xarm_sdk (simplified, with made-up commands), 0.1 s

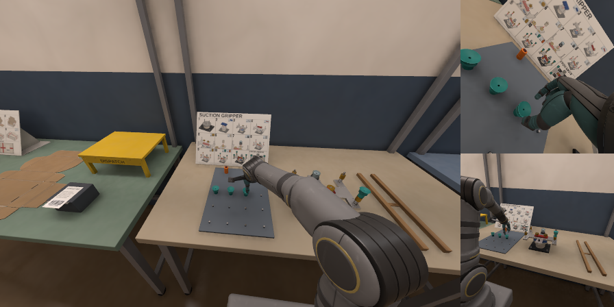R 511 144 59, -1 0 -100, 100 2 -1, 27, tips 13 12 104, 13 66 105, 6 37 62. Base. Camera 28 168 562, 82 9 -57, 11 -99 0
arm.set_servo_cartesian([510.5, 144.0, 59.0, -179.6, 0.1, 91.1])
arm.set_gripper_position(285)
arm.move_thumb(12.6, 12.0, 104.3)
arm.move_index(12.9, 66.4, 105.0)
arm.move_middle(5.6, 36.8, 61.7)
base.move(0.0, 0.0, 0.0)

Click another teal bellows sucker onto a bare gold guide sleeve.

arm.set_servo_cartesian([510.3, 144.8, 56.2, -179.7, 0.0, 91.2])
arm.set_gripper_position(286)
arm.move_thumb(12.8, 12.6, 104.4)
arm.move_index(12.9, 66.6, 105.0)
arm.move_middle(5.6, 36.7, 61.0)
base.move(0.0, -0.1, 0.0)
